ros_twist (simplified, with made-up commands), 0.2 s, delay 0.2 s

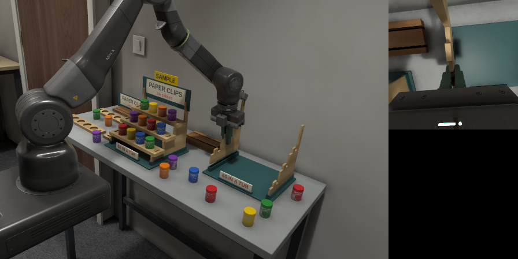R 595 -215 919, 17 0 -99, 1 -100 0, 6. Base. Camera -256 -732 1358, 73 57 -38, 64 -76 9

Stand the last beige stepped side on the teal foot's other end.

twist: {linear: {x: 0.003, y: 0.002, z: -0.022}, angular: {x: 0.00, y: 0.00, z: 0.00}}
gripper: {position: 0.000}
cmd_vel: {linear: {x: 0.000, y: 0.000}, angular: {z: 0.00}}
